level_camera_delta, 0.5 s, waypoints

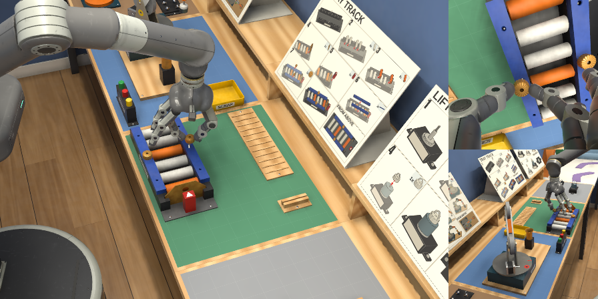R -79 1140 1282, -7 100 0, -100 -7 -1, 20, tips 0 -25 175, 30 95 177, 0 18 178, -30 94 176. Base. Camera 1238, 1 68 73, 100 -1 0

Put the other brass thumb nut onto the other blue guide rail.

R498508500500500500485t500508498i500500500m500488496r500500500 B500500500
